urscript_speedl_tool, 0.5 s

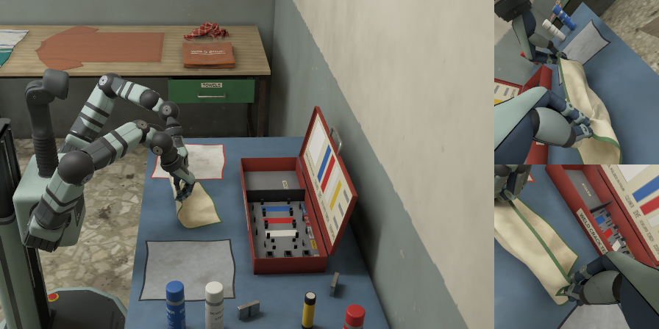R -181 1018 1495, -25 97 -5, 94 25 22, 0, tips 12 38 104, 19 46 107, 4 34 103, -11 38 102. L -207 1035 1660, 1 100 0, -42 1 91, 0, tips 12 -29 105, 18 -40 105, 3 -41 107, -11 -38 102. Base. Camera 1132, 1 52 86, 100 -3 0

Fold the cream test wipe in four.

speedl(in_tool([0.004, 0.041, 0.035, -0.07, -0.04, -0.17]), a=5) # right
rq_move(255) # right
set_thumb([0.000, 0.000, 0.000]) # right
set_index([0.000, 0.000, 0.000]) # right
set_middle([0.000, 0.000, 0.000]) # right
set_ring([0.000, 0.000, 0.000]) # right
speedl(in_tool([-0.003, 0.003, 0.033, 0.00, 0.00, -0.15]), a=5) # left
rq_move(255) # left
set_thumb([0.000, 0.000, 0.000]) # left
set_index([0.000, 0.000, 0.000]) # left
set_middle([0.000, 0.000, 0.000]) # left
set_ring([0.000, 0.000, 0.000]) # left
set_base([0.000, 0.000, 0.000])
